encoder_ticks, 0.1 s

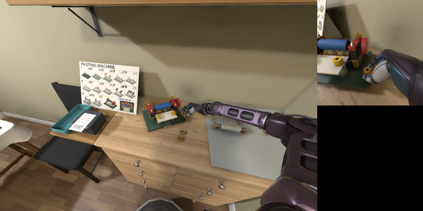R joints 78 66 -103 90 121 -17 12, 551 -242 41, 5 65 -76, 100 -5 2, 12, tips 13 22 104, 12 56 105, 6 38 53, -9 34 48, -18 35 43. Torso joints 697. Base. Camera 133 -17 524, 72 -12 -68, -16 -99 0
2941,2802,880,3068,3424,1858,2184,12,13,22,104,12,56,105,6,38,53,-9,34,48,-18,35,43,697,0,0,2048

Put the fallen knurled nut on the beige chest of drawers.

3062,2794,748,3088,3293,1849,2263,0,14,31,102,13,48,103,6,38,53,-9,35,48,-18,34,44,699,0,0,2048
